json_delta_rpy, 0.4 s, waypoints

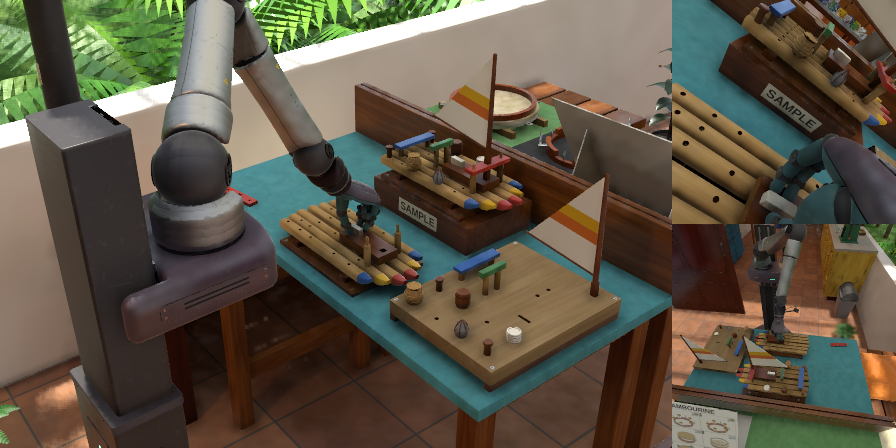R 511 196 80, -1 2 -100, 100 -2 -1, 17, tips 15 32 124, 24 62 125, 6 64 124, -10 42 58, -22 40 52. Base. Camera -421 -1022 986, 51 70 -50, 80 -60 -3

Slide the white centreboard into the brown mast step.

{"arm": {"position": {"x": -0.8, "y": -0.4, "z": 21.2}, "rotation": {"roll": -0.1, "pitch": 0.1, "yaw": 0.0}, "grip": 0.25, "thumb": {"thumb_x": -0.1, "thumb_y": -4.1, "thumb_z": 0.2}, "index": {"index_x": -0.1, "index_y": 3.3, "index_z": 0.8}, "middle": {"middle_x": -0.5, "middle_y": 2.0, "middle_z": 0.8}, "ring": {"ring_x": 0.0, "ring_y": -1.6, "ring_z": 7.4}, "little": {"little_x": 0.3, "little_y": -1.7, "little_z": 6.3}}, "base": {"forward": 0.0, "left": 0.3, "turn_left": 0.0}}
